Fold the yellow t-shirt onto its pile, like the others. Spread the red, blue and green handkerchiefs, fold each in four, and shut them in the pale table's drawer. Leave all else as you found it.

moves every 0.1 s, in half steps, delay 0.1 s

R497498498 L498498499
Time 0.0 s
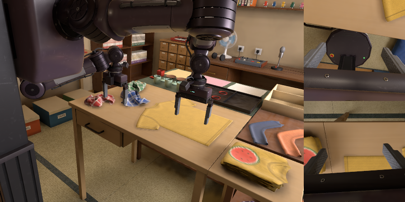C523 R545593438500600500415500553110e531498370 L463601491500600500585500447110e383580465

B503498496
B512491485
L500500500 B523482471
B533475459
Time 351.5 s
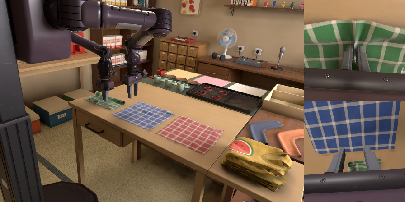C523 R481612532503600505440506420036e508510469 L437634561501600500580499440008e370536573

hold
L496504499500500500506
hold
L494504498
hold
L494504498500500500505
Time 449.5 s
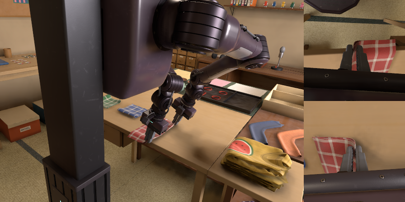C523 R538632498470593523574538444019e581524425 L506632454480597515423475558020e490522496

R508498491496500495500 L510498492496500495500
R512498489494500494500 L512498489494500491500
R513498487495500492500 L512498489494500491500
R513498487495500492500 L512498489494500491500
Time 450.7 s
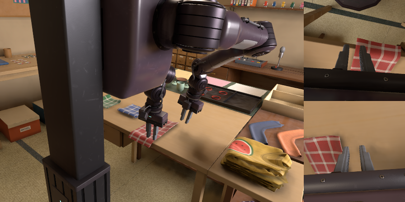C523 R549623490486598511574518435020e583513425 L509623448502600508413498549020e484519502

hold
hold
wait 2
L496500499
hold
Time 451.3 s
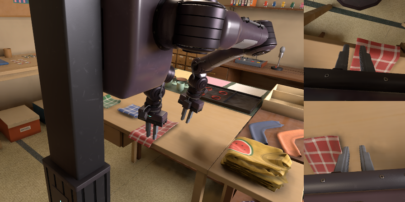C523 R549623490487599511574517435020e583513425 L509623448502600509413498548020e484519502

hold
hold
R502498497500506500500 L493500503498494496500
R505496496500510500500 L487500506497488493500
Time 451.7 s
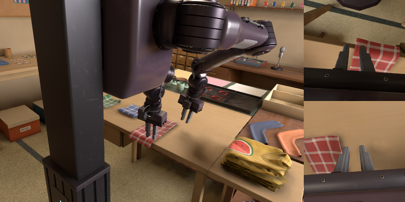C523 R550623490487598511573517434020e584513425 L508623449503600508412499547020e483519503

R506496494500512500500 L481500507497486491500
R506496494500514500500 L480498509497486491500
R509496494500514500500 L482498510495486490500
R509494494501514498500 L482498510495484490500
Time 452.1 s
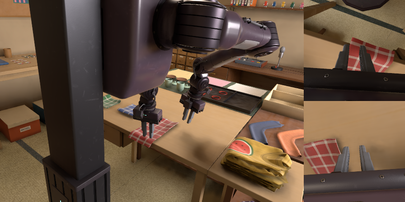C523 R552623489488599512566517427020e585514422 L504623451509599506407507537020e475519508

R509494494501516498500 L480500509495482490500
R509496494500518500500 L480500509493482488500
R508496491500518500500 L482500510493482488500
R510494492500518500500 L482500510494480487500
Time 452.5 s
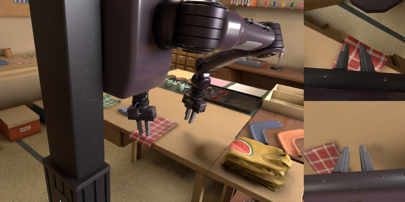C523 R554622488490599514556517419020e587514420 L500623453517598503404516523020e464519513

R513494492500518500500 L481498507494480487500e429508521
R511494490501518498503 L482498505493480486504e414516515
R510494492499520497500 L485500505493478486500e404524512
R512494493498522499506 L485502505494478484507e401524502
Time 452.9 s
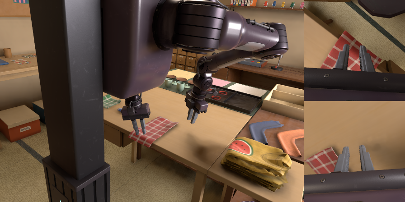C523 R556621486493599515544517412020e589514417 L497623455527596502404527506020e446523517

R513494492500520500500 L486502503494478484500e400518499
R514494490501520498504 L484502502494478484503e406514491
R514494490500522500500 L483504501494478484500e412512485
R514494490500522500503 L484506499495478482504e422514480
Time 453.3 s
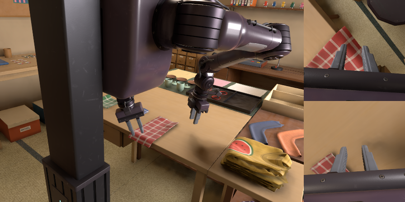C523 R559620485496599516528517406029e591515415 L493624456538593503408538488030e425527515

R514494490501522498500 L484508499495476482500e433518478
R514494490501522498500 L484510499495476482503e446522477
R514494490500522500500 L487510498493476481500e456524476
R514494490500522500505 L489510498493478481503e461528472
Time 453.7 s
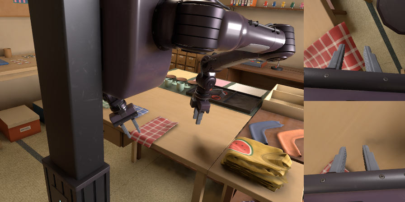C523 R563618483499599517512517402032e592515412 L490626456548587506418548470037e413532510

R514494490500522500500 L494510498495478482500e464530472
R513494492500522500503 L496510499495478482504e474532471
R513494492500520500500 L498510499498480482500e481534471
R514494490500520500503 L500510500503482481503e484538470
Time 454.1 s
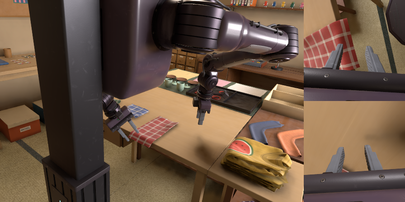C523 R566617481502599517496517402040e593515410 L489629457558581512430556456044e406539503

R514494490501520498500 L503510502507486478500e489540469
R514496490499520497500 L505510503511490479503e490540467
R511496490498520499500 L504510505513492480500e491538466
R510494492500518500500 L504512505513492480500e494536465
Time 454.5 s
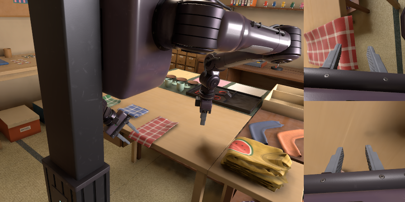C523 R569617480506599516480516403043e594515409 L489631458568569523444570455050e404548496

R512494493500516500500 L504514505511492479500e501534469
R513494492500516500503 L504512505510492480500e507532474
R511496490501516498500 L504512505511494483500e504530472
R508496491501516498500 L506512506511494483500e497528467
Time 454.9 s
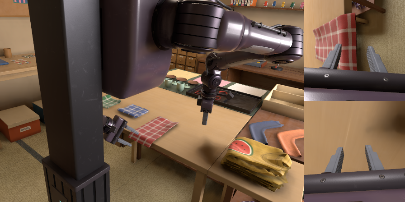C523 R571616478508599515468517407043e595515407 L490634460576556532458580458050e404555489

R507496493500514500500 L504514505510494485500e499528466
R509494494500514500500 L504512505508494484500e501526469
R509496494500514500500 L503510507507494485500e502522471
R506496494500512500500 L503510507508494488500e503518473
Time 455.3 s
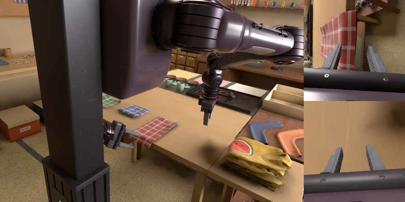C523 R573615477510599514458517411046e595516406 L491637461581545539470587462050e404561481

hold
R501498498
hold
hold
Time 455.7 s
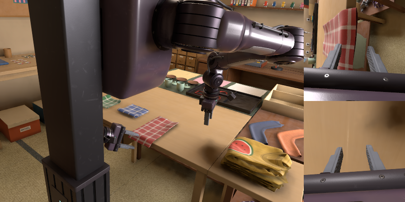C523 R574615477510599514456517412046e595516406 L492638462581542541473589463050e404562479

hold
hold
L501500498
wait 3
L507496500505500496500
L512494503509500494500e502510487
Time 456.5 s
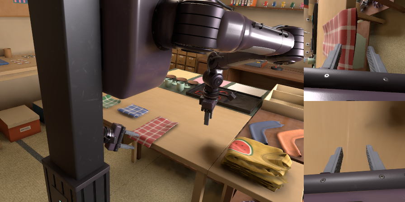C523 R574615477510599514456517412046e595515406 L493638462582540541474590465050e405563479

L514494504510500492500e498510484
R499498497 L511494505510500492500e501508484
L511494505510500492500e503508485
L514496504510500492495e503508485
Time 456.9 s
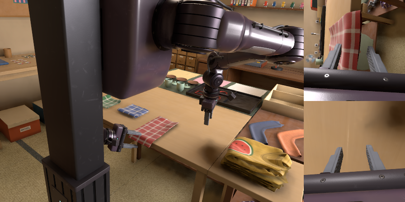C523 R574615477510599514456517412046e595515406 L495637463584532544479593471050e405565475

L514496504509500494500e503510485
L512494503509500494486e502508487
L504492501e495502490
L499490497501500498480e489496495
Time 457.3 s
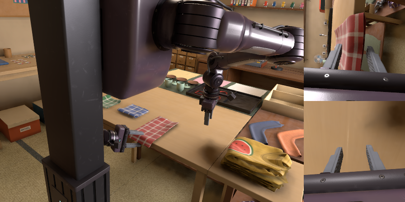C523 R574615477510599514456517412046e595516406 L498636464585526546483596477036e405566472

L496490495e488494497
L496488495500502500490e488494497
L498488496500500500493e488494497
L496490495500500500495e489496495
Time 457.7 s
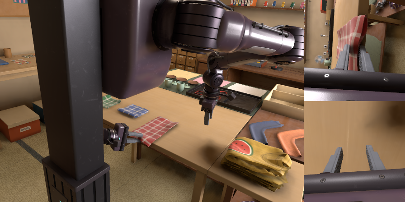C523 R574615477510599514456517412046e595516406 L497633464585527545483596477018e402565471

L497494498499500502496
L499500497495500504482
L499502497492500505500
L497502498492500505500
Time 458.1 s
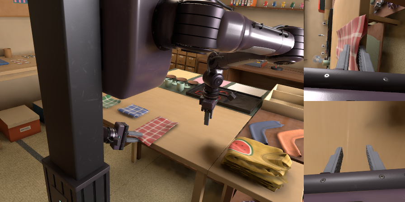C523 R574615477510599514456517412046e595516406 L497633463584530544480594473013e400564471

hold
L499500497
hold
hold
hold
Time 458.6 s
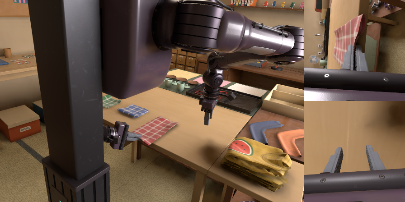C523 R574615477510599514456517412046e595516406 L497633463584532544479594472003e400563472

L504492505490500508500
L510484514483500515500
L512482518480500516500
L512482515481500514500
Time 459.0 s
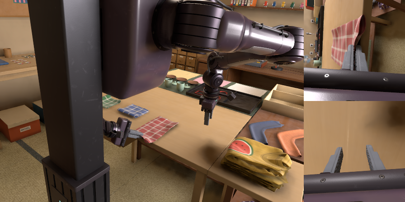C523 R574615477510599514456517412046e595516406 L499631466581543540471588462003e397559478

L512480515481500514500
L510480514480500516500
L511478512479500515500
L513476516479500515500
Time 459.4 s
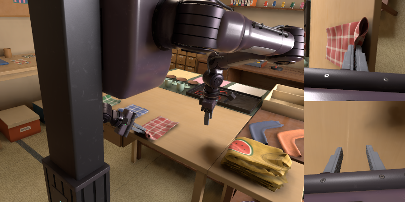C523 R574615477510599514456517412046e595516406 L501627469575558532462577449003e395551484

L513476516477502516500
L513474516477502516500
L512474515479500517500
L513476513479500517500
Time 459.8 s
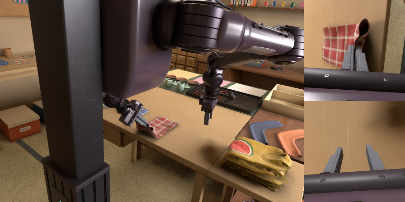C523 R574615477510599514456517412046e595516406 L504621473567571522453563438003e394543492

L513476513477500516500
L512480515477502516500
L512482515477502516500
L512482515477500516500
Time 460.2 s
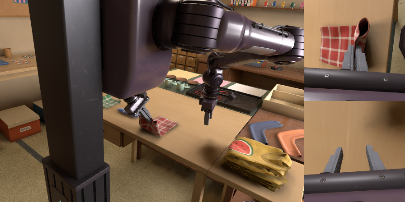C523 R574615477510599514456517412046e595516406 L507617477558581509447546429003e396537497

L513480516478500519500
L513482516478500519500
L515486517476500518500e555506529
L516492520477500521500e560508529
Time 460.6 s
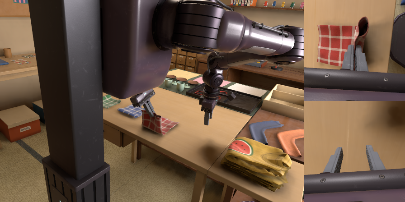C523 R574615477510599514456517412046e595516406 L511613481547588495442526423003e405538503

L516494520477500521500e565510525
L517496518477500521500
L517504521477500521500
L517514521477500521500
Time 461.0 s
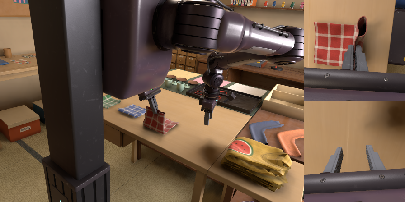C523 R574615477510599514456517412046e595516406 L514613487532592479440503420003e419540508

L517518521478500519500
L517518521478502519500e572498514
L517520521481502519500e574486515
L518522524485500516500e573482512
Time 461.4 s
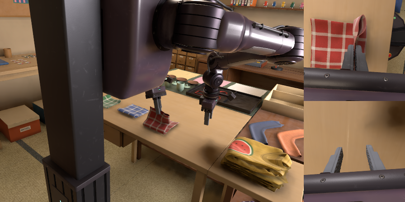C523 R574615477510599514456517412046e595515406 L519617492519591463441481422003e434540511

L516524523485500516500e576482509
L516522520484500513500e578484505
L514516519489500510500e565486499
L509512515495500508500e553488496
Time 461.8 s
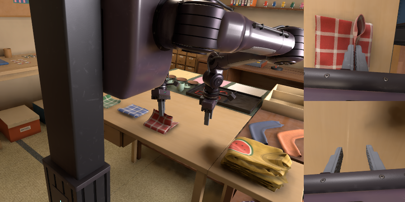C523 R574615477510599514456517412046e595515406 L522622497509588453443466425003e448536512

L507510512496500507500e548490496
L510510511497500505500e549490494
L510510511497502505500e553490489
L510508511497502505500e554492487
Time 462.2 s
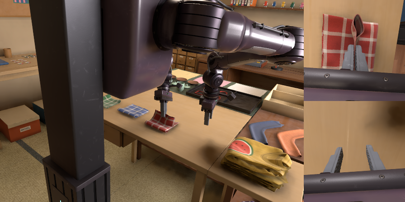C523 R574615477510599514456517412046e595515406 L525625500505586450445461427003e458534511

L506504506498500503500
hold
hold
hold
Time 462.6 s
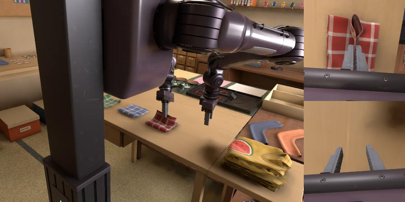C523 R574615477510599514456517412046e595515406 L526625501504586449445459427003e461533510

L497500498
hold
L498500499
L504504505497500501500
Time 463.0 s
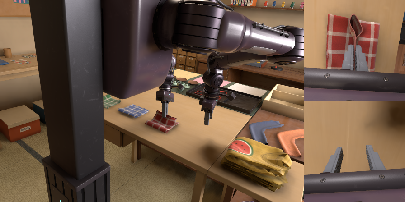C523 R574615477510599514456517412046e595515406 L526626501504586449445459427003e461533510

L507510512e546496485
L508510513497500501500e554492483
L508510513497500501500e557494475
L508510513499500502500e562498467
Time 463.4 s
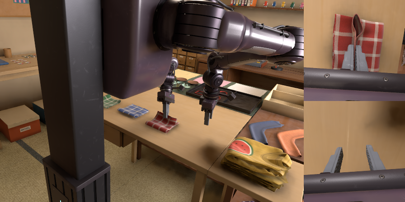C523 R574615477510599514456517412046e595515406 L528628504503584447446457428003e471532506

L507506512499500502517e558500466
L505500508e537498476
L500496500e517498489
Le507500493
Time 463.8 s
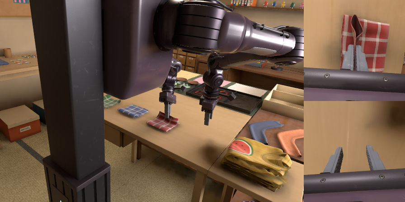C523 R574615477510599514456517412046e595516406 L530630507502584446446456429003e477532503

hold
hold
hold
L495498497
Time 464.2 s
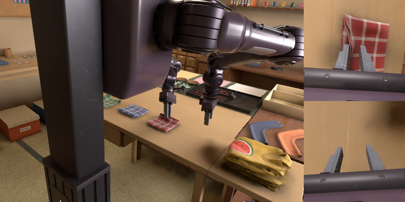C523 R574615477510599514456517412046e595516406 L530630507502584446446456428020e477532503

L497498498
Le507494497
L498496499503500499500
L501498506507500497500
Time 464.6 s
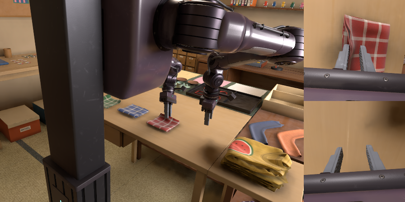C523 R574615477510599514456517412046e595516406 L530630507502585447446456428020e477531503

L507498512509502497500
L507500514512502496500
L510500514512502496500
L508500513515502495500
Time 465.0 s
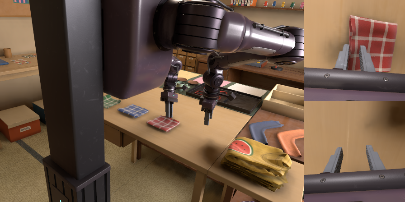C523 R574615477510599514456517412046e595516406 L532630511504589454444464426020e477530504

L512500515518502495500
L511502517517500496500
L507496514517502496500
L505480508517502496500
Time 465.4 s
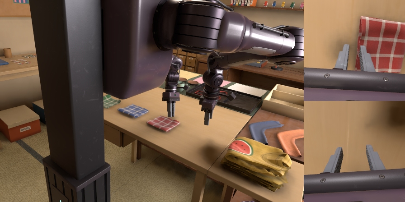C523 R574615477510599514456517412046e595516406 L535630515506594465442475423020e473528507

L502466501515500495500
L498462499514500497500e475472520
L497462501516502498500
L499462502516502498500
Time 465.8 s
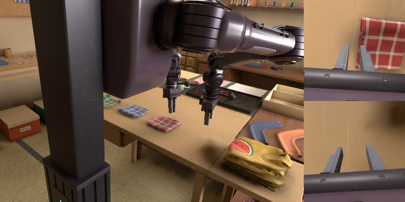C523 R574615477510599514456517412046e595515406 L536623516508597477441486421020e466522512

L500470500513502499500
L501484498
hold
L498498499
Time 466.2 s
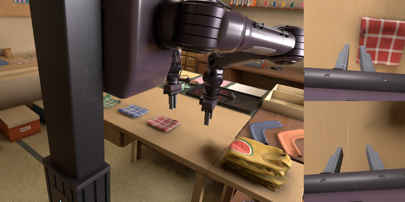C523 R574615477510599514456517412046e595515406 L536619516509598482440491421020e464520513

hold
L497498498
hold
B497503500
B492511500
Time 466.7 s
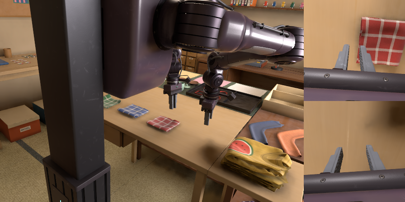C523 R573615477510599514456517412046e595515406 L536619516508598482440491421020e463520513

B485520501
B479528501
B473535502
B468542502
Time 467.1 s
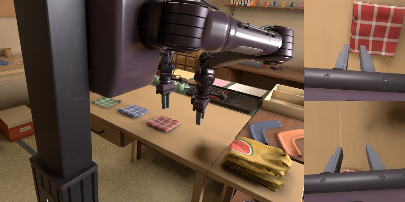C523 R558615477510599514456517412046e580515406 L521619516508598482440491420020e447520514

B464546502
B462549502
B461551502
B461552502
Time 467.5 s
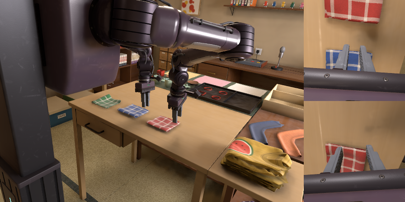C523 R530615477510599514456517412046e553515407 L493619516509598482441491420020e420520513

B462550502
B464547502
B467543502
B471538502
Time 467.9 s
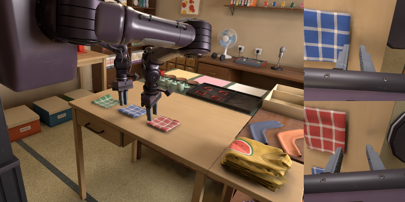C523 R503615478510599514457517411046e526515408 L465619517509598482441491420020e393520513

B476531501
B482523501
B489515501
hold
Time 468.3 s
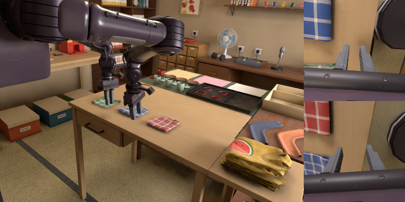C523 R488614478510599514458517411046e512515408 L450619517509598482441491419020e379520513

hold
hold
hold
hold
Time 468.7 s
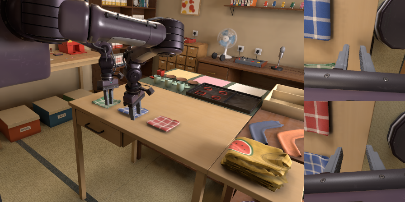C523 R490615478509599514457517411046e512515408 L452619517509598482441491419020e379520513

L492496497501500498500
hold
hold
hold
